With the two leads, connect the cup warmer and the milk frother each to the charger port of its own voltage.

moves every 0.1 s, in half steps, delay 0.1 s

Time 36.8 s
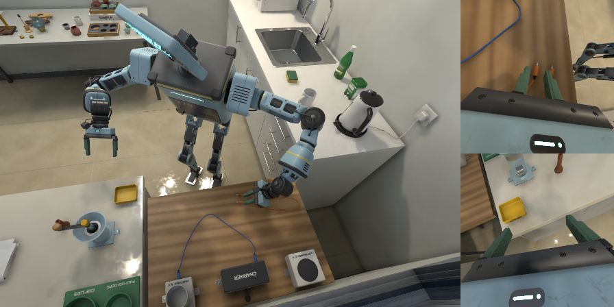C556 R364727393499570429400499501110e330713496 L531753354435576503503500600028e597671413

L486540500
L494526500
L499512501
hold
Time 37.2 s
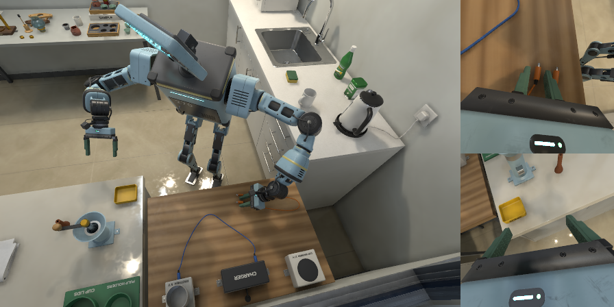C556 R364727393499570429400499501110e330713496 L529761355435576503503500600028e594672407

L500500500
L500500500500500500494
hold
hold
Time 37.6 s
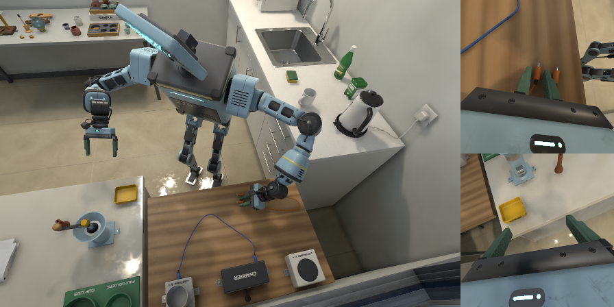C556 R364727393499570429400499501110e330713496 L528761355435576502503500600022e593672407

hold
L500500500500500500478
hold
hold
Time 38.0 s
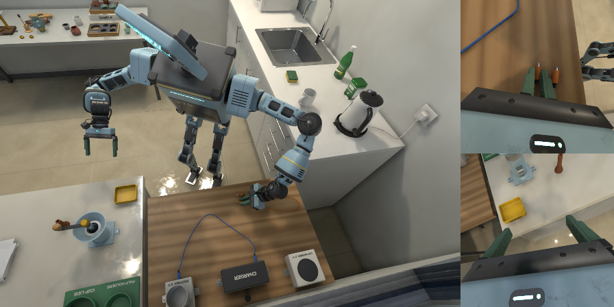C556 R364727393499570429400499501110e330713496 L528761355435576502503500600011e593672407

hold
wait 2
L506480495500496500500
L512460489500490500500
L523446481500482500500
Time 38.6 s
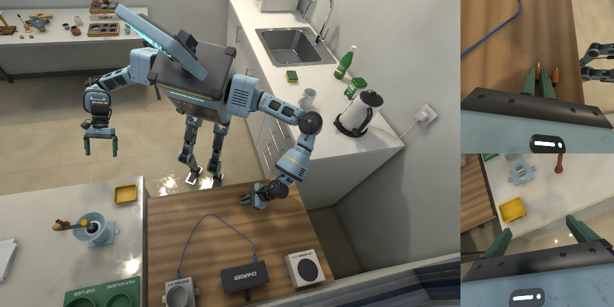C556 R364727393499570429400499501110e330713496 L529758354435576501501500600011e594672408

L532446475500474500500
L536464474500466500500
L538486473500462500500
L538494473500462500500e530572552
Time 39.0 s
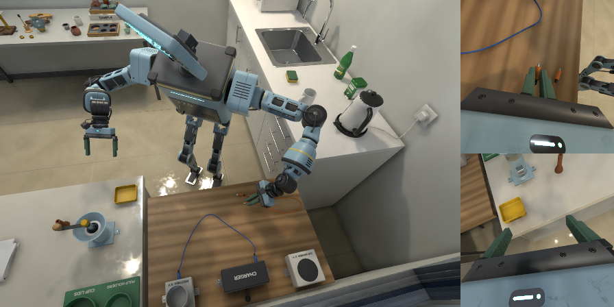C556 R364727393499570429400499501110e330713496 L537749349436576486479500598011e600673418

L535494473500462500500e527604557
L536494471500460500500e514592547
L542494471500460500500
L540494473500462500500
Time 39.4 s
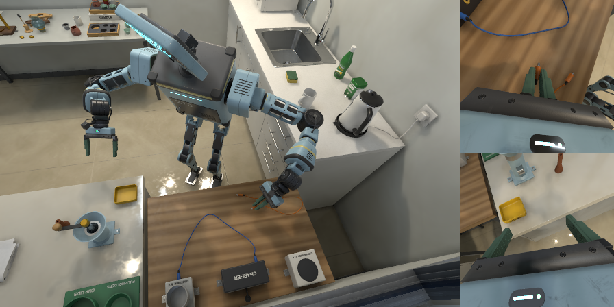C556 R364727393499570429400499501110e330713496 L545747343443576469452500588011e605691429

L540498473500462500500
L540498473499460499500
L540500473501460499500
L540500473500462500500
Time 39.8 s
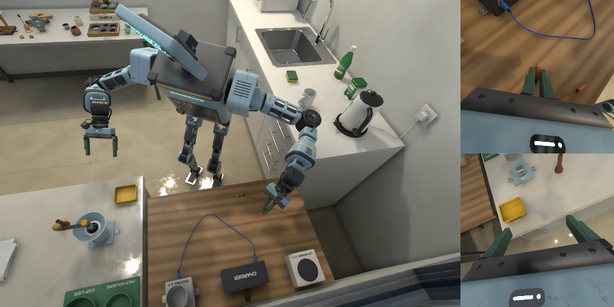C556 R364727393499570429400499501110e330713496 L554747337455576453428500569011e606696434

L542500474500462500500
L543502476500460500500
L542504474500460500500
L542506474500462500500
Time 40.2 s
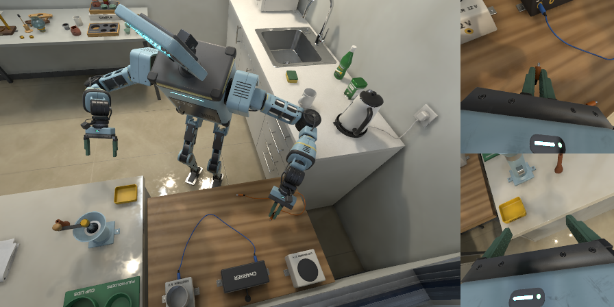C556 R364727393499570429400499501110e330713496 L563747332470576442411500545011e606697436

L545504474500462500500
L546504476500462500500
L545506477500462500500
L543506476500460500500
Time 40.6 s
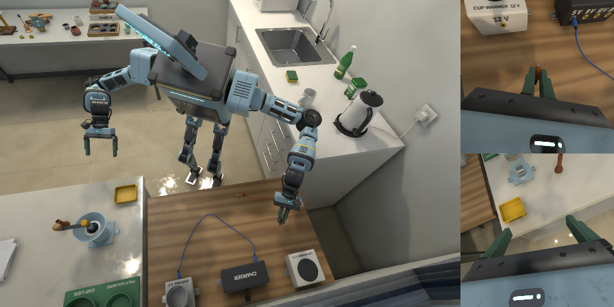C556 R364727393499570429400499501110e330713496 L573748327488576436402500518011e606695434

L542510474501460499500
L539514466501466499500
L537520457500472500500e468386420
L531522454500476500500e456414421
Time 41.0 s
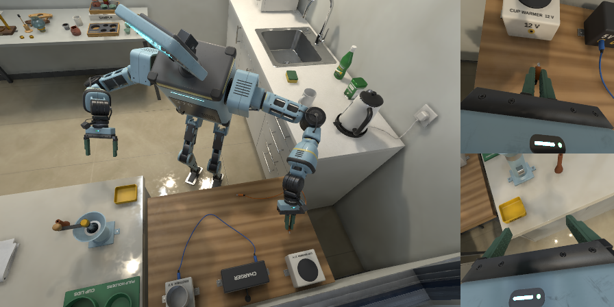C556 R364726393499570429400499501110e330713496 L583750320506576435400501491011e604683425

L520526460501480501500
L511516468499488501500
L506510486500494500500
hold
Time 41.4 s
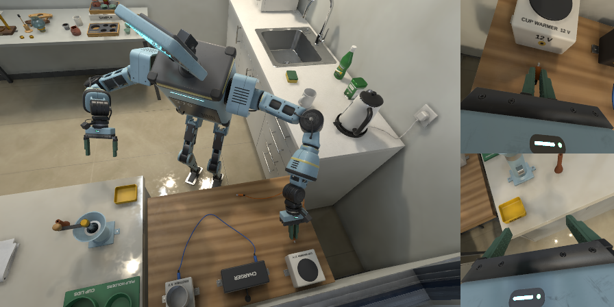C556 R364727393499571429400499501110e330713496 L587755312513576436402500479011e595671410

L500498500
hold
L502500493
L505502479
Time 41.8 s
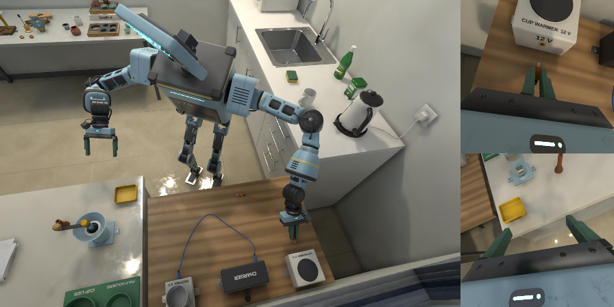C556 R364727393499570429400499501110e330713496 L587755312514576436402500479011e595670409

L507504466
L505504462
L504502466500498500500
L504498475
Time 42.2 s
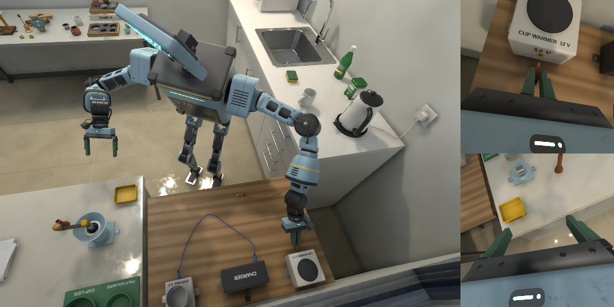C556 R364727393499570429400499501110e330713496 L588755305514576437402500479011e589669403

L503498480500500500500
L503500483
L503498483
L505498476
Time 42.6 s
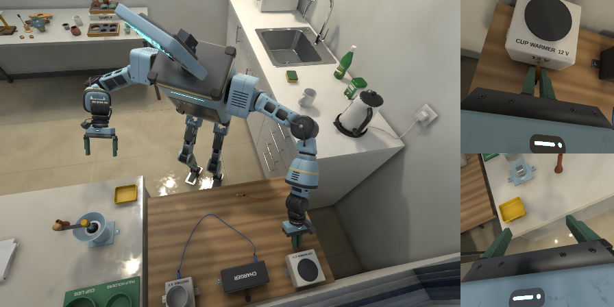C556 R364726393499570429400499501110e330713496 L589755302514577437402500478011e585669399

L507498469
L505498462
L507498458
hold
